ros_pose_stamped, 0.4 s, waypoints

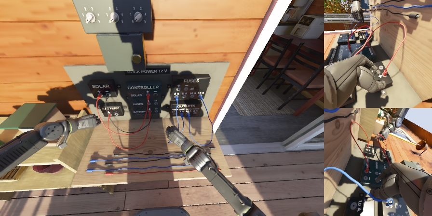R 492 -78 127, 96 2 -27, 10 90 43, 12, tips 13 22 105, 12 58 105, 5 36 62, -8 33 56, -18 32 50. L 543 328 153, 76 13 -64, -14 99 4, 11, tips 12 -23 104, 13 -56 105, 5 -37 63, -9 -34 55, -18 -32 50. Base. Camera 133 -4 655, 70 -4 -71, -6 -100 0
right_pose: {position: {x: 0.4916, y: -0.0781, z: 0.1274}, orientation: {x: 0.173, y: 0.778, z: 0.145, w: 0.586}}
right_gripper: {position: 0.0121}
right_thumb: {thumb_x: 0.0129, thumb_y: 0.0220, thumb_z: 0.1047}
right_index: {index_x: 0.0123, index_y: 0.0576, index_z: 0.1048}
right_middle: {middle_x: 0.0051, middle_y: 0.0360, middle_z: 0.0625}
right_ring: {ring_x: -0.0080, ring_y: 0.0335, ring_z: 0.0556}
right_little: {little_x: -0.0180, little_y: 0.0324, little_z: 0.0500}
left_pose: {position: {x: 0.5429, y: 0.3276, z: 0.1533}, orientation: {x: -0.054, y: 0.905, z: 0.046, w: 0.420}}
left_gripper: {position: 0.0114}
left_thumb: {thumb_x: 0.0125, thumb_y: -0.0226, thumb_z: 0.1043}
left_index: {index_x: 0.0130, index_y: -0.0564, index_z: 0.1055}
left_middle: {middle_x: 0.0053, middle_y: -0.0368, middle_z: 0.0625}
left_ring: {ring_x: -0.0086, ring_y: -0.0342, ring_z: 0.0550}
left_little: {little_x: -0.0180, little_y: -0.0323, little_z: 0.0500}
base: {forward: 0.0000, left: 0.0000, turn_left: 0.000}

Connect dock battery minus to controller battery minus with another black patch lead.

right_pose: {position: {x: 0.4030, y: -0.2205, z: 0.1047}, orientation: {x: 0.359, y: 0.785, z: -0.001, w: 0.504}}
right_gripper: {position: 0.0117}
right_index: {index_x: 0.0122, index_y: 0.0570, index_z: 0.1048}
right_middle: {middle_x: 0.0049, middle_y: 0.0367, middle_z: 0.0625}
right_ring: {ring_x: -0.0081, ring_y: 0.0334, ring_z: 0.0556}
right_little: {little_x: -0.0179, little_y: 0.0324, little_z: 0.0501}
left_pose: {position: {x: 0.4788, y: 0.3359, z: 0.1138}, orientation: {x: -0.221, y: 0.909, z: 0.177, w: 0.306}}
left_gripper: {position: 0.0112}
left_thumb: {thumb_x: 0.0132, thumb_y: -0.0229, thumb_z: 0.1044}
left_index: {index_x: 0.0130, index_y: -0.0562, index_z: 0.1048}
left_middle: {middle_x: 0.0052, middle_y: -0.0370, middle_z: 0.0626}
left_little: {little_x: -0.0173, little_y: -0.0324, little_z: 0.0494}
base: {forward: 0.0001, left: 0.0001, turn_left: 0.000}
